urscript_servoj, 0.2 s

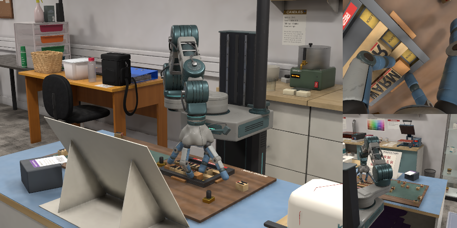R joints 21 -71 42 85 0 51 50, 510 289 46, 1 2 -100, 100 -1 1, 33, tips 0 -25 156, 116 0 145, 0 27 158, -116 0 145. Torso joints 573. Base. Camera 1594 1189 585, -71 -66 -24, -68 73 -1
servoj([0.3716, -1.2372, 0.7409, 1.4840, -0.0067, 0.8979, 0.8795])
rq_move(203)
set_thumb([0.000, -0.025, 0.156])
set_index([0.116, 0.000, 0.145])
set_middle([0.000, 0.027, 0.158])
set_ring([-0.116, 0.000, 0.145])
set_torso([0.573])
set_base([0.000, 0.000, 0.0000])

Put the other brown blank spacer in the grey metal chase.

servoj([0.3703, -1.2345, 0.7281, 1.4830, -0.0076, 0.9112, 0.8775])
rq_move(198)
set_thumb([0.000, -0.029, 0.157])
set_middle([0.000, 0.029, 0.158])
set_base([0.000, 0.000, 0.0001])
